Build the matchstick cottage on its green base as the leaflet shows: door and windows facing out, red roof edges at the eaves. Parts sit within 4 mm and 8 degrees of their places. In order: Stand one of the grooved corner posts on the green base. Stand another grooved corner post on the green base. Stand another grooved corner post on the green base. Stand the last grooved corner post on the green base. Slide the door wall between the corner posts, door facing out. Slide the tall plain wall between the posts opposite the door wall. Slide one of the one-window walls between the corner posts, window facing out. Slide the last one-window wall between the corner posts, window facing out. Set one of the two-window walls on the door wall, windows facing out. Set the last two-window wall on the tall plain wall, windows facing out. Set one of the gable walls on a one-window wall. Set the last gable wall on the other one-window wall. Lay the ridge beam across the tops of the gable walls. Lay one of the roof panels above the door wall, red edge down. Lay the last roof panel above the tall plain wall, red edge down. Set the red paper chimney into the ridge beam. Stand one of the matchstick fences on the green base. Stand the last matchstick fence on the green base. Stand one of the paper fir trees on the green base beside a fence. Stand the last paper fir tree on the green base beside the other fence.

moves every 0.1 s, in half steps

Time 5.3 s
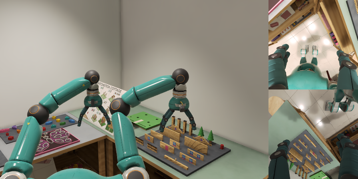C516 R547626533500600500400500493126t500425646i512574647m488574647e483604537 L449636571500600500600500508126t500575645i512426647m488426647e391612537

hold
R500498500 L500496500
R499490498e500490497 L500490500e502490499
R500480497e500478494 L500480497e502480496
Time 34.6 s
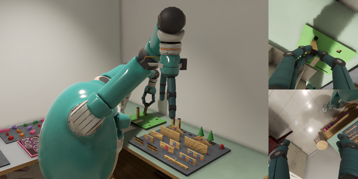C516 R523564439500600500500500600126t500425646i512574647m488574647e514542503 L522669733478597501588520457006t500515646i512489647m488495646e485591681

hold
L501500501t500496498i500505498
L504502504
L507504504
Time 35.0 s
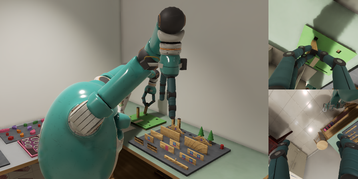C516 R523564439500600500500500600126t500425646i512574647m488574647e514542503 L523669733478597501588521457006t500515645i512488647m488495645e486592680

L508506506
L507506507500500497500
L508506506
L506504506
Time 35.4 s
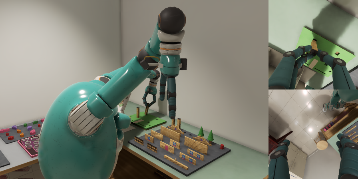C516 R523564439500600500500500600126t500425646i512574647m488574647e514542503 L525670734479598501588519457006t500515645i512488647m488495645e489595679

L504506502
L503506500500498500500
L506504500
L506502500
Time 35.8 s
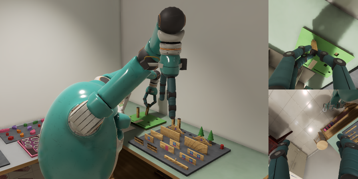C516 R523564439500600500500500600126t500425646i512574647m488574647e514542503 L525671735479598500589519458006t500515645i512488647m488495645e491597679

L504502499500500497500
L499502501500500494500
L491504503499500490500
L487504501499500487500
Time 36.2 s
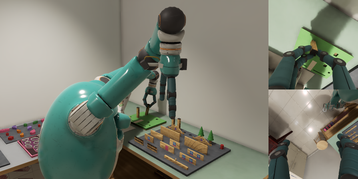C516 R524564439500600500500500600126t500425646i512574647m488574647e514542503 L525672735483598500589516458006t500515645i512488647m488495645e488596680

L487504501498500486500
L489504500498500486500
L489506500499500487500
L487504501499500487500
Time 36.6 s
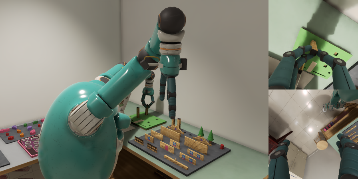C516 R524564439500600500500500600126t500425646i512574647m488574647e514542503 L523673735493600499590506457006t500515645i512488647m488495645e479591683

L487504501499500487500
L490504501499500487500
L494504500499500490500
L497504500
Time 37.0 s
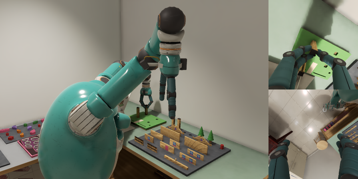C516 R523564439500600500500500600126t500425646i512574647m488574647e514542503 L521674735501600499591498458006t500515645i512488647m488495645e473588684

hold
L500502500t500496499
Lt500495499i500506498m500501500
Lt500497499i500504499
Lt500499500i500501500m500500499
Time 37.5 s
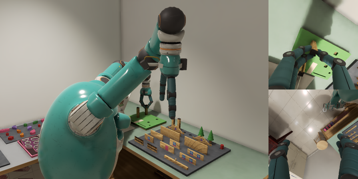C516 R523564439500600500500500600126t500425646i512574647m488574647e514542503 L521674735502600498590498457006t500515645i512488647m488495645e473588684

Lt500502500i500499500m500498500
Lt500503500i500497500m500496500
Lt500504500i500496500m500495501
Lt500506500i500493500m500490501
